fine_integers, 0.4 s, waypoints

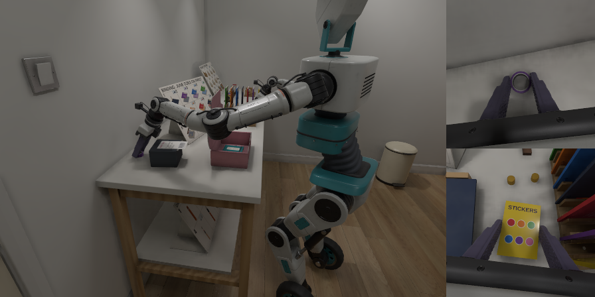R 645 -311 818, 51 19 -84, 36 -93 0, 74. L 673 509 817, 45 23 -86, 46 -89 0, 40. Base. Camera -231 1005 1289, 58 -70 -42, -77 -64 1
64452,-31117,81790,-28678,-5359,-8536,7379,67348,50908,81738,-28315,-6894,-7781,3953,0,0,0

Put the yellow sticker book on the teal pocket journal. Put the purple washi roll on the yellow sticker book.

64330,-30782,84688,-28670,-5352,-8519,5520,67297,50827,84634,-28317,-6901,-7798,2224,-5,1,0
